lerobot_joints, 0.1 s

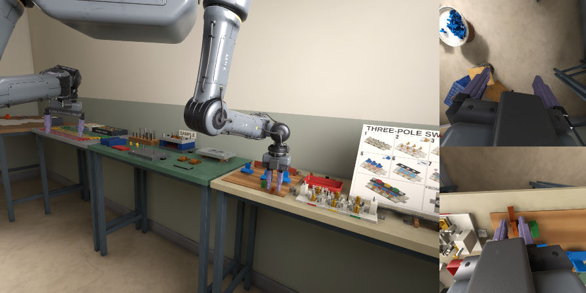R joints -4 -12 41 97 60 -82 105, 234 -452 19, 0 0 -100, 46 89 0, 26. L joints -23 15 3 129 14 -101 12, 314 358 177, 10 20 -97, 38 -91 -15, 94. Torso joints 608. Base. Camera -573 -210 334, 98 -4 -21, -3 -100 5
{"right_j1.pos": -4.3, "right_j2.pos": -12.5, "right_j3.pos": 40.8, "right_j4.pos": 97.5, "right_j5.pos": 60.4, "right_j6.pos": -82.3, "right_j7.pos": 105.0, "right_grip.pos": 28, "left_j1.pos": -23.4, "left_j2.pos": 14.7, "left_j3.pos": 2.9, "left_j4.pos": 129.0, "left_j5.pos": 13.7, "left_j6.pos": -100.6, "left_j7.pos": 12.5, "left_grip.pos": 100, "t1.pos": 607.8, "forward.pos": 0.0, "left.pos": 0.0, "turn_left.pos": 0.0}

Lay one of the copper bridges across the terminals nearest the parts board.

{"right_j1.pos": -4.2, "right_j2.pos": -12.7, "right_j3.pos": 41.1, "right_j4.pos": 97.5, "right_j5.pos": 60.2, "right_j6.pos": -82.0, "right_j7.pos": 104.9, "right_grip.pos": 28, "left_j1.pos": -23.4, "left_j2.pos": 14.7, "left_j3.pos": 3.0, "left_j4.pos": 129.0, "left_j5.pos": 13.7, "left_j6.pos": -100.6, "left_j7.pos": 12.4, "left_grip.pos": 100, "t1.pos": 607.7, "forward.pos": 0.0, "left.pos": 0.0, "turn_left.pos": 0.0}
